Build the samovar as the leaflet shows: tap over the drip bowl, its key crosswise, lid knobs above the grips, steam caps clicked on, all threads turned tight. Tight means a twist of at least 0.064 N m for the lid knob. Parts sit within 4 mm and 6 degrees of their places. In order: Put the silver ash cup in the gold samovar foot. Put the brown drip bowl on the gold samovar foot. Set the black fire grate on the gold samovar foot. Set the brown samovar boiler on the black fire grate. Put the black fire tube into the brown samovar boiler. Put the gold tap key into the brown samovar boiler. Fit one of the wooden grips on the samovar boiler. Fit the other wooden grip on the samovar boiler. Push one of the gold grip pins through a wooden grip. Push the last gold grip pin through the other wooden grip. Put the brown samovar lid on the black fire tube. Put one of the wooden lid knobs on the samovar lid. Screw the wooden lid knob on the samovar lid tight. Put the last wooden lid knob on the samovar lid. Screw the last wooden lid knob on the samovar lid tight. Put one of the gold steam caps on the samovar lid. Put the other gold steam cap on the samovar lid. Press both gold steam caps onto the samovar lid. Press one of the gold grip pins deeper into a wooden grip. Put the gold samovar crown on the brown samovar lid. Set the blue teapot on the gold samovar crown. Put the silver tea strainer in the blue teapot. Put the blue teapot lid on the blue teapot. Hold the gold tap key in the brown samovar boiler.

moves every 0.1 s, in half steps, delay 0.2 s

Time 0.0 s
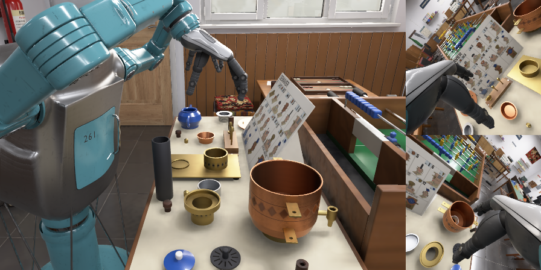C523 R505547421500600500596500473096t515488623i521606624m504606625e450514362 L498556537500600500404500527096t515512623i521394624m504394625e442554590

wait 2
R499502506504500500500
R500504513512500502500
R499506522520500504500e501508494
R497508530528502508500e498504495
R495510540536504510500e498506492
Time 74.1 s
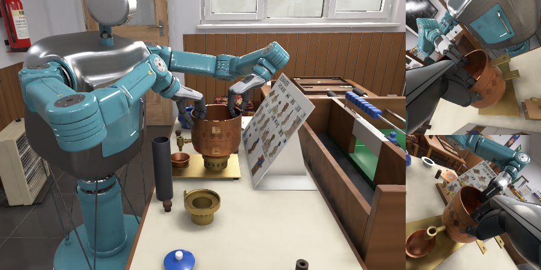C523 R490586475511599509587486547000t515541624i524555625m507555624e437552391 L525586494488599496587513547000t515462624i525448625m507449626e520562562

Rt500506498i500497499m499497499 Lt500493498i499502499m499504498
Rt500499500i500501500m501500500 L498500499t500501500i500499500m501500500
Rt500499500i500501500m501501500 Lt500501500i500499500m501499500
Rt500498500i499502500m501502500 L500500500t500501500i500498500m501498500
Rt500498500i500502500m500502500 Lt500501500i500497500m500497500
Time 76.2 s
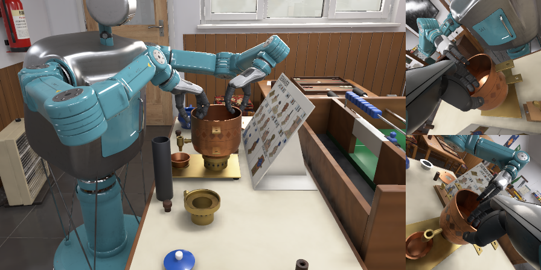C523 R490577475511599509588486545023t515528624i524566625m506566625e438546391 L524577493488599496586512550024t515473624i524434625m506434625e521558561

R495442432499518502500 L466492423502470496500e501490478
R493460410499520502500 L460500409502468496500e499494468
R492470403499522502500 L461492411500468496500
R492470403497520501500 L466486428499474497500
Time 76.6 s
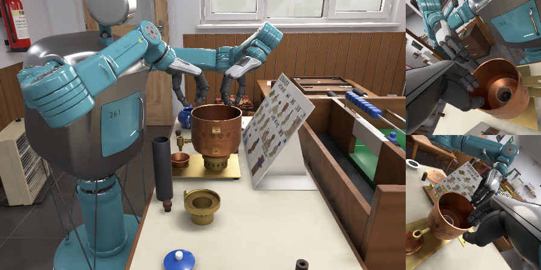C523 R489564462511599507593487534023t515528624i524566625m506566625e429538387 L518571479491600495574510567024t515473624i524434625m506434625e521554556

R494468404496520503500 L474488443501480498500
R495462407498520504500 L486494467500488500500
R494460409499520502500 L495498488
R494458409497520501500
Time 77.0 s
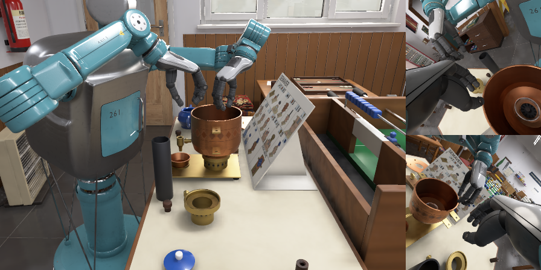C523 R487556439511599504598489518023t515528624i524566625m506566625e416538381 L513569467494600495563508578024t515473624i524434625m506434625e520552550

R494456409496522503500
R493454410498522504500 L500500500
R495454411499520502500
R494456413499520502500e476484499
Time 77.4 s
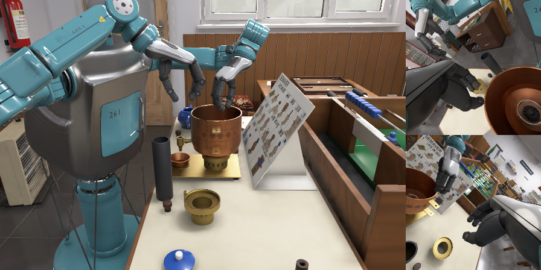C523 R486548422510600502599490505023t515528624i524566625m506566625e407536379 L513569467493600494563509577024t515473624i524434625m506434625e520552550

R493458419499518502500e478482499
R494464434499516502500
R498474449497512501500
R500486470
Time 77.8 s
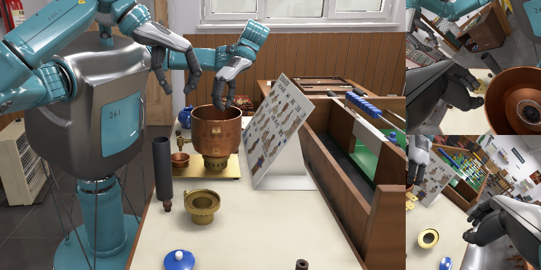C523 R484538404508600500599492490023t515528624i524566625m506566625e403533379 L513569467494600494563509577024t515473624i524434625m506434625e520552550

hold
R500500500500502500500
R499500502
hold
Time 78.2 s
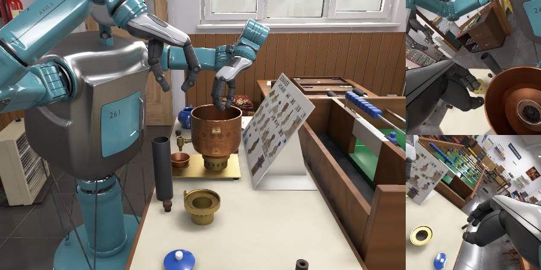C523 R484537402509600500599491488023t515528624i524566625m506566625e402533379 L513569467493600494563509577024t515473624i524434625m506434625e520552550

R500500500
B496495505
B490486514
B484475525
B478466534
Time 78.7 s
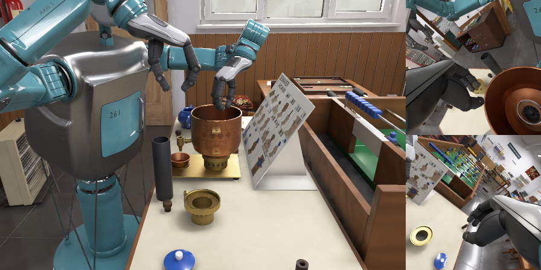C523 R484537402508600500599492490023t515528624i524566625m506566625e402533378 L511569468493600494561509579024t515473624i524434625m506434625e517552551

B473459541
B470453547
B468448551
B466446554
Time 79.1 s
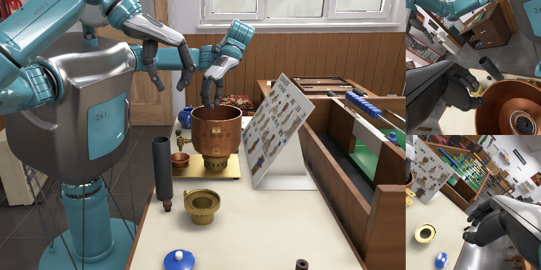C523 R480537403508600500600492500023t515528624i524566625m506566625e402533369 L501569471494600493553509584024t515473624i524434625m506434625e495552554

B466446554
B467447553
B469450549
B472456544
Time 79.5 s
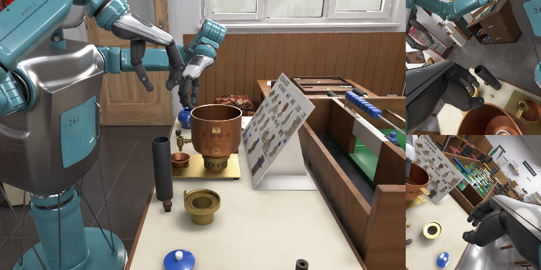C523 R474537403508600502598492519023t515528624i524566625m506566625e403533357 L482568474496600492537509593024t515473624i524434625m506434625e464552555

B476464537
B481472529
B488481519
B494491509
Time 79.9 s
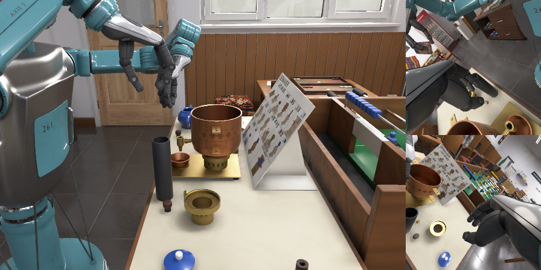C523 R470537403508600503595492529023t515528624i524566625m506566625e405533349 L470568474497600492526509596024t515473624i524434625m506434625e443552553

L502502501500500500500
hold
hold
hold
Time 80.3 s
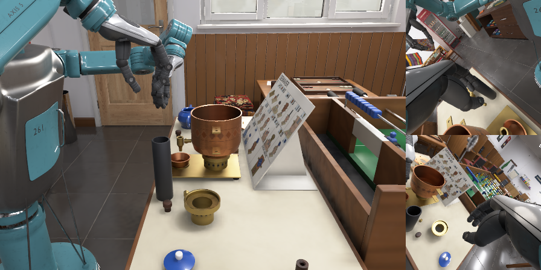C523 R470537403508600503595492531023t515528624i524566625m506566625e406533348 L468569474497600492524509597024t515473624i524434625m506434625e440552552

hold
hold
L500502479500494500500t500504500i500496500m500496500
L501504455501488498500t500510500i500490500m500490500
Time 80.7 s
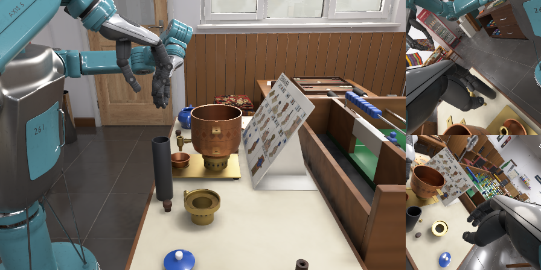C523 R470537403508600503595492531023t515528624i524566625m506566625e405533348 L468569474497600492524509597024t515473624i524434625m506434625e440552552

L500504432503482499500t500515500i500485500m500486500
L500502419503476499500t500517500i500483500m500483500
L500494407503472499500
L500488405504470497500
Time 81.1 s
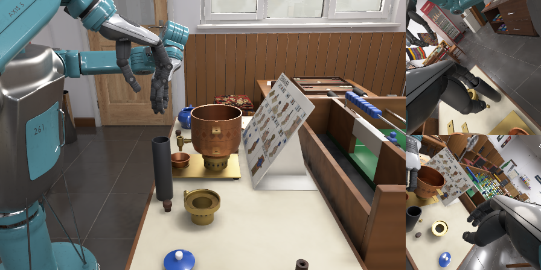C523 R470537403508600503595492531023t515528624i524566625m506566625e405533348 L468569459498600494509507599058t515489624i524416626m506416625e442551545

L500502419504470497500e505474448
L501526439501472498500e503490470
L501544469501480498500
L499548488500490500500
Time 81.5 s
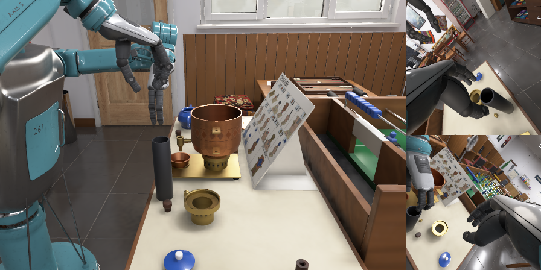C523 R470537403508600503595492531023t515528624i524566625m506566625e405533348 L468572444500600496489504599065t515493624i524413625m506413625e443546534

L499532497500496500500
hold
hold
hold
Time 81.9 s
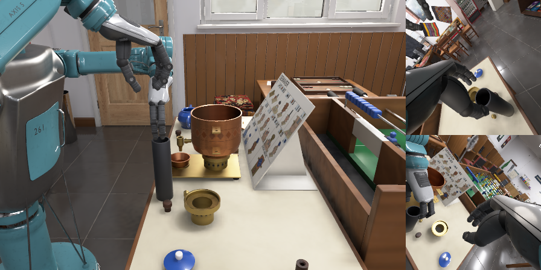C523 R470537403508600503595491531023t515528624i524566625m506566625e405533348 L468577443500600496486504599065t515493624i524413625m506413625e443549534

L504520502498498499500
L507540504
L505546503
L502540501
L500530500
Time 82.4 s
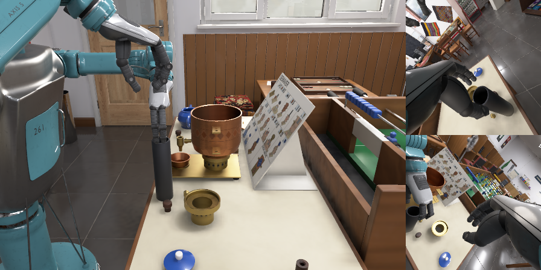C523 R470537403508600503595492531023t515528624i524566625m506566625e405533348 L469583443501600496485504599065t515493624i524413625m506413625e443554535

L500520500
L500512500
hold
L500502500
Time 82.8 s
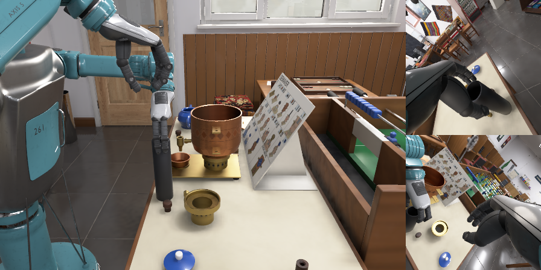C523 R470537403508600503595492531023t515528624i524566625m506566625e405533348 L469588443501600496485504599065t515493624i524413625m506413625e443556535

L500502500
hold
hold
Lt500496500i500503500m500503500
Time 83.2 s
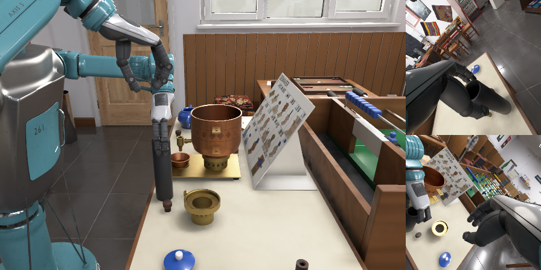C523 R470537403508600503595492531023t515528624i524566625m506566625e405533348 L469589443501600496485504599065t515493624i524413625m506413625e443557535

Lt500490500i500508500m500508500
Lt500487500i500512500m500512500
Lt500489500i500511500m500512500
Lt500495500i500503500m500503500
Lt501486497i499504499m500504498
